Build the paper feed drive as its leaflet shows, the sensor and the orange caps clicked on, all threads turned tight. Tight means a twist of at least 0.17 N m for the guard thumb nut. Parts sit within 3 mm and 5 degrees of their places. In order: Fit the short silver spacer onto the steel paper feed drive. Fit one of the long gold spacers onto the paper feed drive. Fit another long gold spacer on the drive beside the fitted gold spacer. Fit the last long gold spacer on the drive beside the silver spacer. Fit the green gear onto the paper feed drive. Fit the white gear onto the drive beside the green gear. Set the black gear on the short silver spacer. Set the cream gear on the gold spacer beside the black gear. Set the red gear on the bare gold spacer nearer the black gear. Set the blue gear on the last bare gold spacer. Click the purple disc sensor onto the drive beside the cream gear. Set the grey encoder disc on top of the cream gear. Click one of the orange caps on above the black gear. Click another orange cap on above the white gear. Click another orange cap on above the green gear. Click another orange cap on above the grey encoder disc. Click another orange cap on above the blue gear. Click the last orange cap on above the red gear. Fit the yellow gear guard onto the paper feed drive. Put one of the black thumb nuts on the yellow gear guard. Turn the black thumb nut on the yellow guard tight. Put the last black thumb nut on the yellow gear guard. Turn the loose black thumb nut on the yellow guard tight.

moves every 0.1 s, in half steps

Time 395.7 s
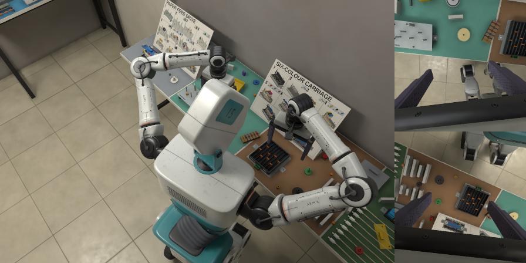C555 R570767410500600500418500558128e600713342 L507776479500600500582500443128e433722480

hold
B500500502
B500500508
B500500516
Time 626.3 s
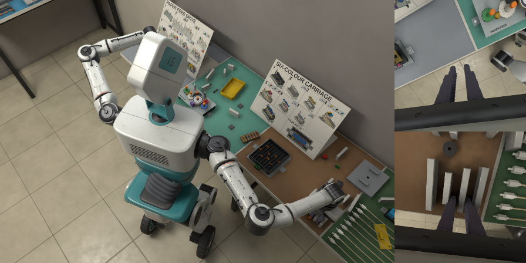C555 R605838365500600500565500424019e536759339 L431807555500600500539500408019e362742525

R492482491
R498466498
R500458502
R498458502500500500508
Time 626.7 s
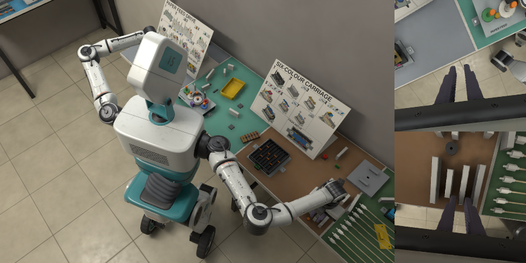C555 R604832364500600500565500424019e534757338 L431807555500600500539500408019e362742525

R484466499e485492495
R469476496e471498489
R469482496500502500500
R473488495
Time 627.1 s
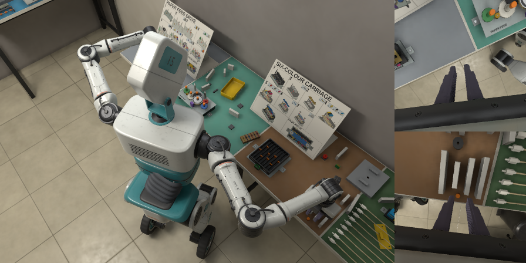C555 R599826364501600500564500424027e529755336 L431807555500600500539500408019e362742525

R485494497
hold
hold
hold
hold
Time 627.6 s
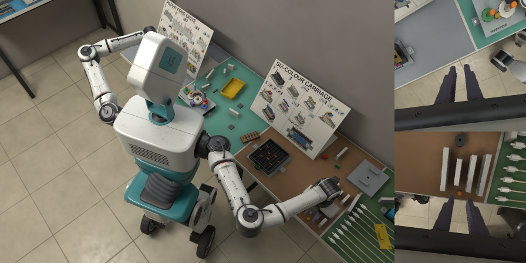C555 R597825363500600500564500424027e527755336 L431807555500600500539500408019e362742525

R500508502
R500518502
R500532502
R500542502
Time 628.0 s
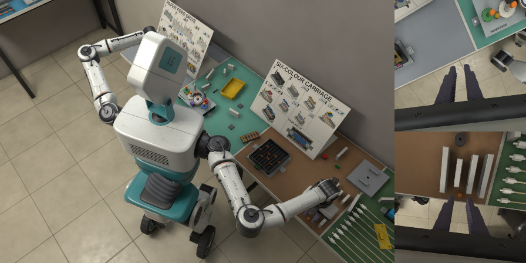C555 R597829364500600500564500424027e528756336 L431807555500600500539500408019e362742525

R500544502
R500538502e506518501
R500526502
R500516500
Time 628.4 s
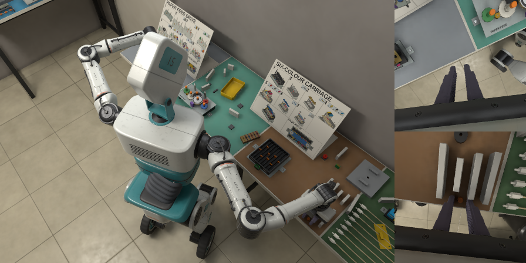C555 R597837364500600500564500424027e529759336 L431807555500600500539500408019e362742524

R500508500
hold
R500500500
R500500500500500500473
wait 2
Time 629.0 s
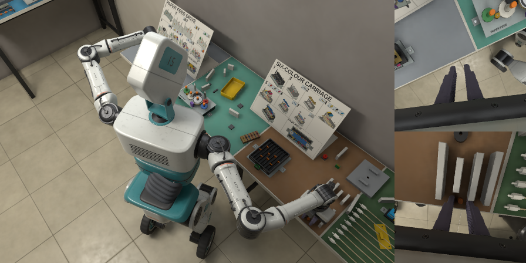C555 R598839364500600500564500424027e529759336 L431807555500600500539500408019e362742524

hold
hold
hold
hold
hold
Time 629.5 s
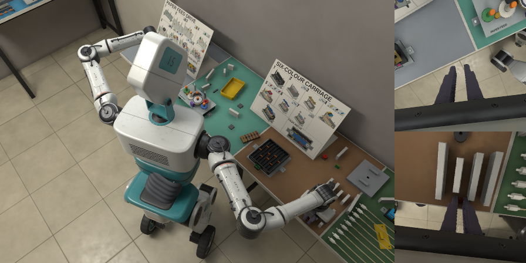C555 R598839364500600500564500424012e529759336 L431807555500600500539500408019e362742524

R500488500
R500470500
R498446500
R496424503e496480501
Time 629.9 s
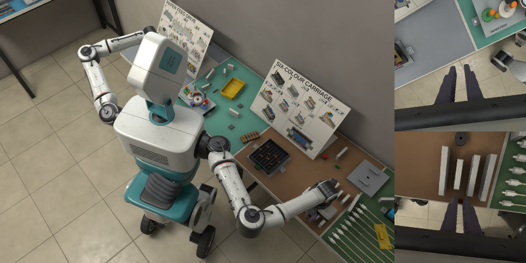C555 R597830364500600500564500424012e528756336 L431807555500600500539500408019e362742524

R491410516e494474501
R482410532e499470504
R469430557498498502500e501476504
R460454577
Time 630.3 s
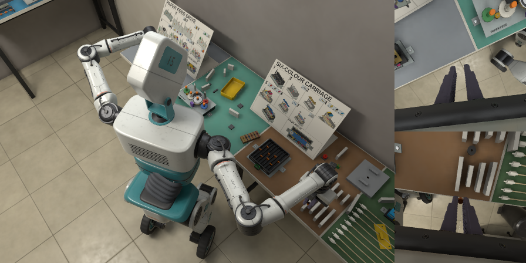C555 R592812374501600499565499424012e527751336 L431807555500600500539500408019e362742525

R455476589500498502500
R450492594502496502500
R450500596
R450500596502498502500e536496515
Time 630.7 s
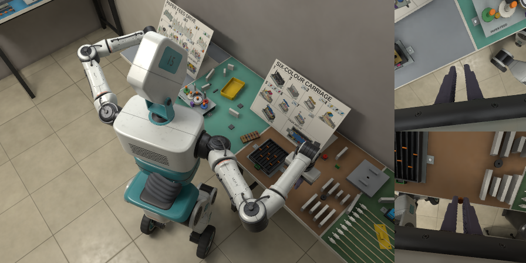C555 R581810394500600499567499425012e530748338 L431807555500600500539500408019e362742525

R450500598502496502500e544500518
R450502596e554500526
R452502595502498502500
R452500595502496502500
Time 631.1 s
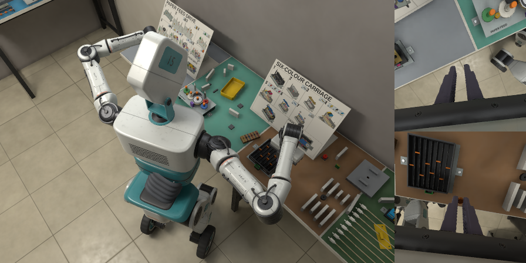C555 R571810415500600500568500427012e542747344 L431807555500600500539500408019e362742525

R450500596
R450500596500498500500
R448502594500496500500
R447502592502496502500e592542594
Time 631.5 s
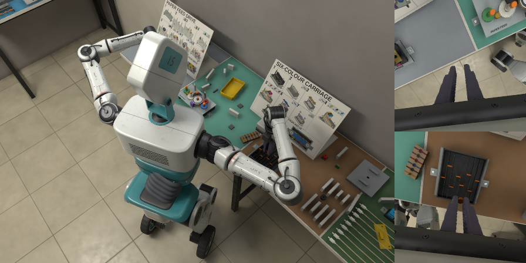C555 R559810436501600499570499429012e561749359 L431807555500600500539500408019e362742525

R445500591e592566610
R442500589502498502500
R441500590
R438500588500498500500
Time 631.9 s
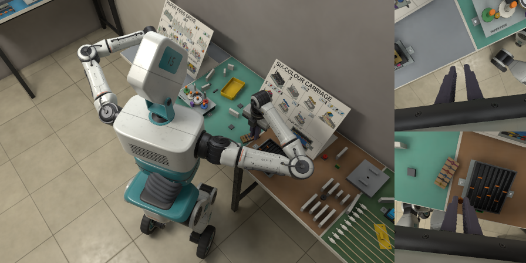C555 R546810455500600500571500430012e579765388 L431807555500600500539500408019e362742525

R436500586500496500500e524554658
R433500585e505518644
R431500585500496500500e495490627
R431500583e488470611
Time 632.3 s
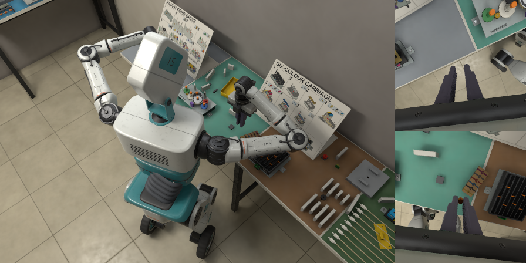C555 R531810474500600499573499432012e581771422 L431807555500600500539500408019e362742525

R431500583502496502500e477456600
R431500581e471450589 Le500494500
R431500581502496502500e466448584
R431500583e456466586
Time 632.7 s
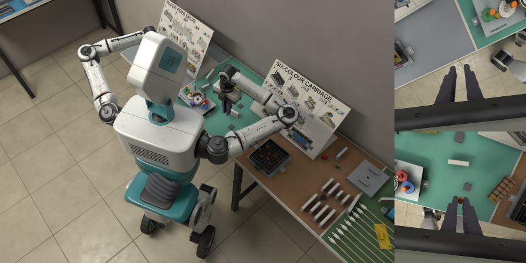C555 R516810492501600499575498434012e574760444 L431807555500600500539500408019e362742524

R431500583502496502500e448482586
R431502583
R431502583
R433506581503496504500
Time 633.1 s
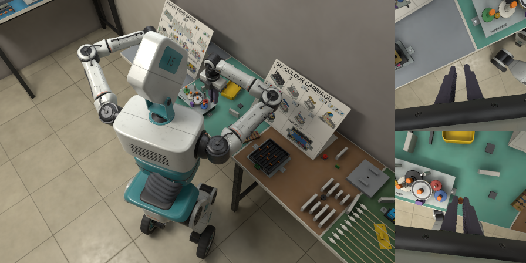C555 R501811510501600499576498435012e560757463 L431807555500600500539500408019e362742524

R439518573
R451530561
R469534539
R487530517
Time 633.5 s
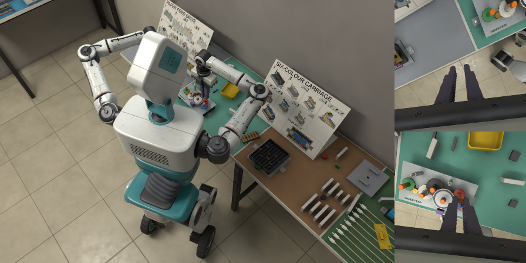C555 R492817521500600499577499436012e549759473 L431807556500600500539500408019e362742524

R497516505
hold
hold
R500506502
R500512502
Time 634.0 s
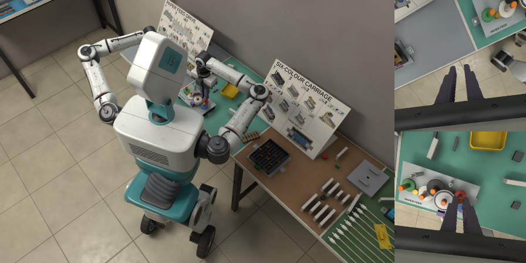C555 R492818521500600500577500436012e549761473 L431807555500600500539500408019e362742524

R500512502
R500512500
R500512500
R500510500
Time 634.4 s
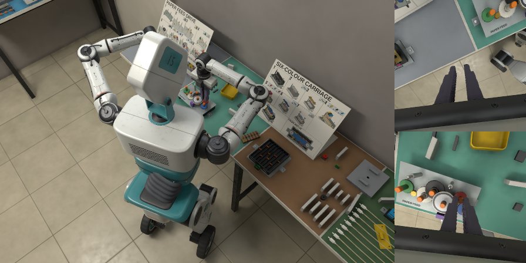C555 R492821521500600500577500436012e549762473 L431807555500600500539500408019e362742524

R500508500
hold
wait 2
R500504502
R500510502
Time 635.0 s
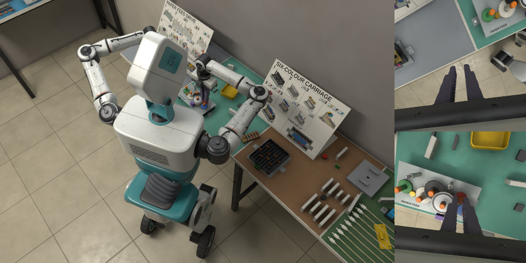C555 R492822521499600500577500436012e549763473 L431807555500600500539500408019e362742524

R500516502
R500520502
R500520502
hold
R500512502
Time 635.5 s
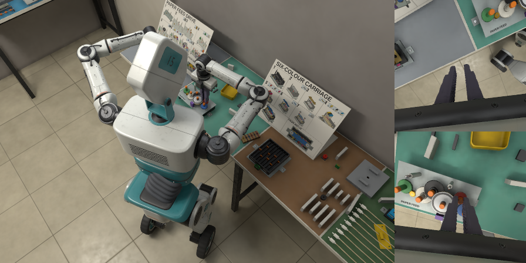C555 R492822521500600500577500436012e549763473 L431807555500600500539500408019e362742524

R500506502
R500498502
R500492502
hold
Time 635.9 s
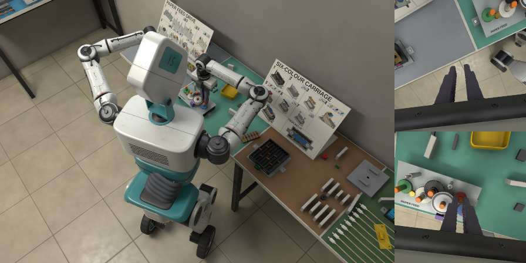C555 R492822521499600499577500436012e549763473 L431807556500600500539500408019e362742524

hold
R500492502502500500510
R500492502502500500507
hold
hold
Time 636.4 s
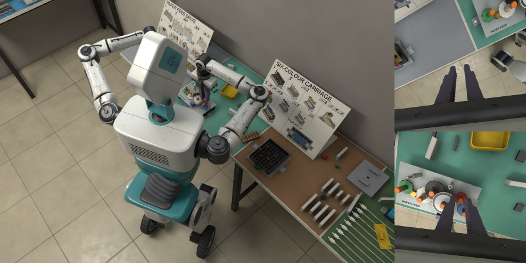C555 R492821521499600500577501436022e549762473 L431807556500600500539500408019e362742524

hold
hold
R500494498
R502480498
R514464487500500498522
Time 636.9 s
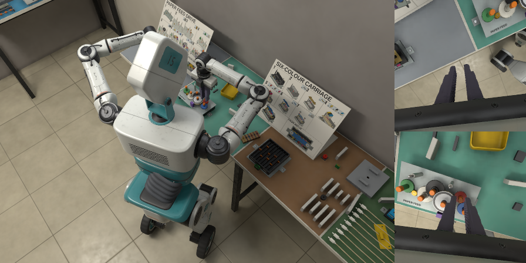C555 R492820521500600500577501436019e549761473 L431807555500600500539500408019e362742524

R535452471500502498500
R556454454502506498500
R573472438504510497500
R582488430504512497500
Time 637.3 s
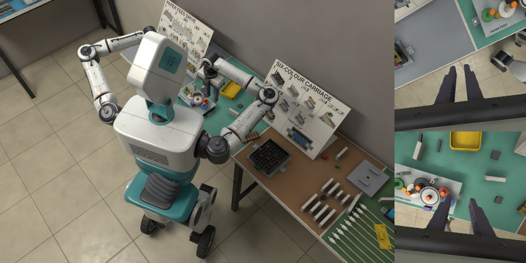C555 R503810512501600503574501433041e560757464 L431807555500600500539500408019e362742524

R585496428503512495500
R585500428503512493500
R585500428503514495500
R585502428503514495500
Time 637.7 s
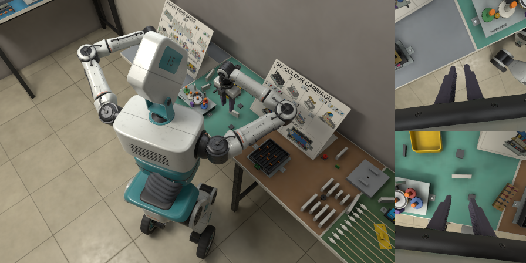C555 R522809496505600506567501426041e574758444 L431807555500600500539500408019e362742524

R587502427501512494500
R587500427501512494500
R585500428503514493500
R585502428503514493500
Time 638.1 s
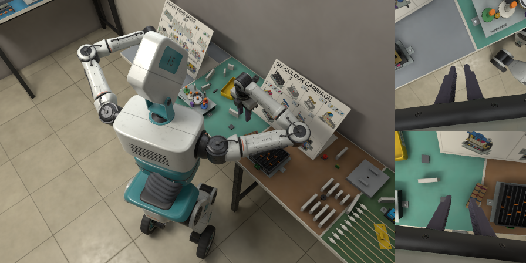C555 R541809480510599509559501419041e582760419 L431807555500600500539500408019e362742524

R585502428501512494500
R585500428501512494500
R585500428503514493500
R585498428503514493500
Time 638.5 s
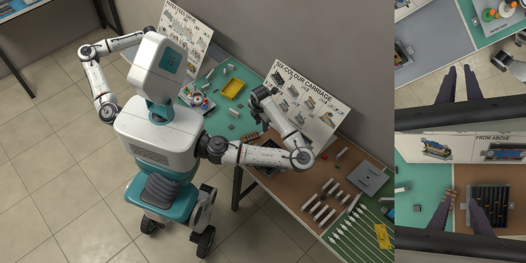C555 R561810464515598510551501414041e580762391 L431807555500600500539500408019e362742524

R585500426501512494500
R585500426501512494500e460508402
R583498424503514493500e456510411
R582498422503514493500e449510420
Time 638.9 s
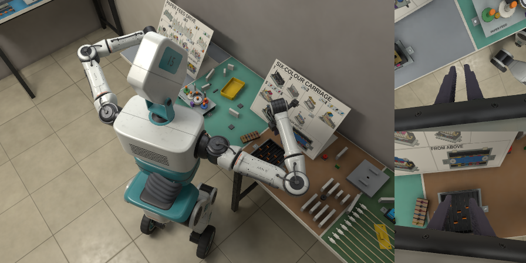C555 R579809448520597510542501409041e571764369 L431807555500600500539500408019e362742524

R580500421501512494500e447510431
R578500421500512492500e452512442
R578500419502514491500
R575500418502514491500
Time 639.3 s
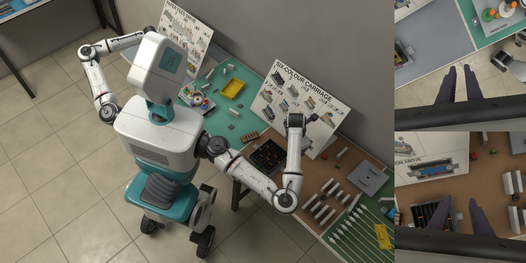C555 R595809433525596510535500406041e559766355 L431807555500600500539500408019e362742524

R575498416500512492500
R575498416501512494500e463506471
R572498414501514494500e469512476
R572500414500514492500e474508481
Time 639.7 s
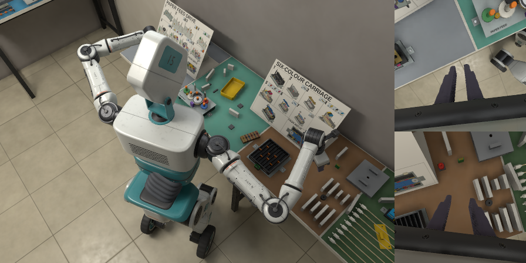C555 R611809414530595509526501403041e551768347 L431807556500600500539500408019e362741525

R572500414500514492500e481506487
R573498416500514492500e488504492
R572500414500512492500
R572498414500512492500
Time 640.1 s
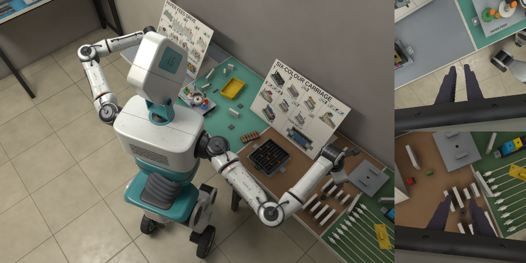C555 R630809392536593506515500401041e548769345 L431807555500600500539500408019e362742524

R574496414500514492500
R575498416500514492500e512500508
R573500416500514490500e516504511
R573498416498512490500e519502514
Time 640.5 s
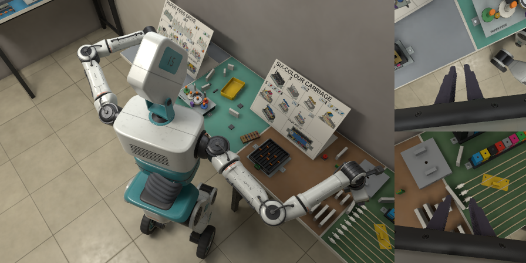C555 R646809373541591502505501400041e550768347 L431807555500600500539500408019e362742524

R573498416498512492500e527498521
R573506418498514492500
R573518418498514492500
R563536430498510492500
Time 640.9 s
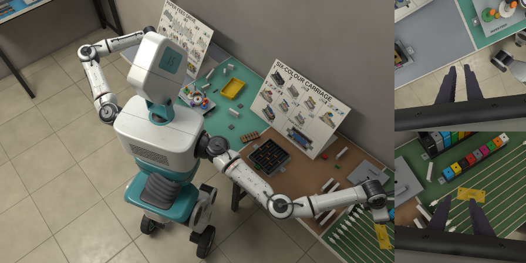C555 R662811354546589498495500400041e558767353 L431807555500600500539500408019e362742524

R547558450499506494500
R529560472
R515546491
R506526501
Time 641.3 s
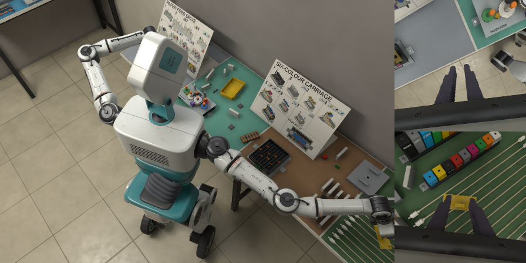C555 R668822346547588497492500400041e562769357 L431807555500600500539500408019e362742524

R502510502
hold
hold
hold
hold
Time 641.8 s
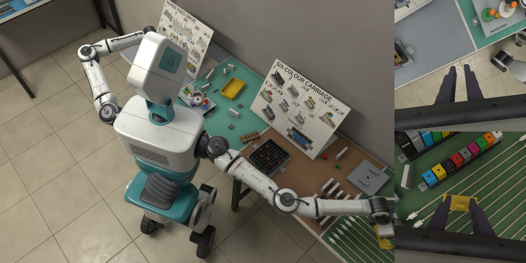C555 R669824346548588496492500400041e562769357 L431807555500600500539500408019e362742524

R500512500500498500500
R500528498500496500500
R499544496500496500500e496520501
R499550496500496500500e496524503
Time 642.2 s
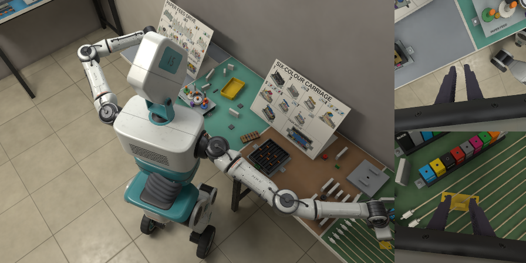C555 R668831346548588497495500400041e562772358 L431807555500600500539500408019e362742524

R500542498e499520504
R500526500500498500500
R498512500
hold
